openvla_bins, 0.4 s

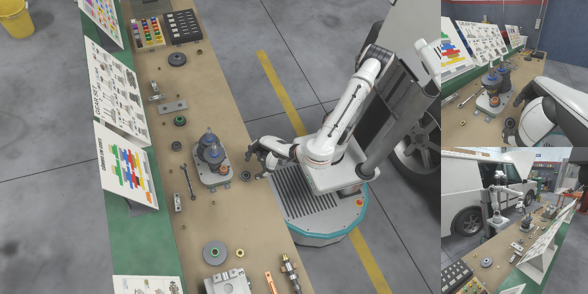R 125 74 1270, -45 61 65, -40 -79 47, 38, tips 22 25 176, 21 108 178, 9 62 106, -14 57 94, -31 56 84. Base. Camera 2060, 1 -52 -85

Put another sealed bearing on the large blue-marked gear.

137 148 145 128 128 128 71 128 128 128 128 128 128 128 128 128 128 128 128 128 128 128 128 128 128
